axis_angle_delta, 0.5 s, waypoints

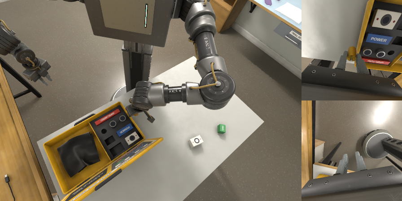R 319 -421 149, 0 0 -100, -97 25 0, 24. L 396 87 132, -19 -15 -97, 63 -77 0, 27. Camera 720 153 875, -48 0 -88, -15 98 9

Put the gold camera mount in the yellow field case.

right position: 0.0 0.0 0.0
left position: 9.5 -13.2 0.2; rotation: -0.07 0.04 1.00 30.2; gripper: 0.0
